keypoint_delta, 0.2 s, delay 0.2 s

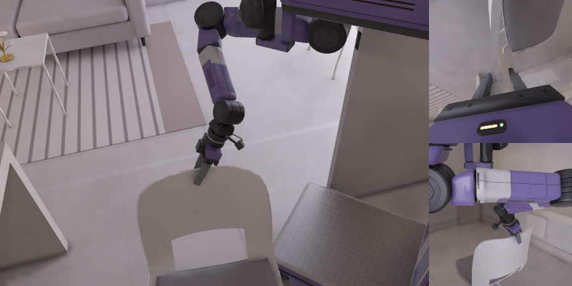R -130 994 865, -45 87 -21, 14 -16 -98, 44. Camera 1823, -5 70 72, 100 7 0

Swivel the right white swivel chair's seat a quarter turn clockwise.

R498506499498500500498500500
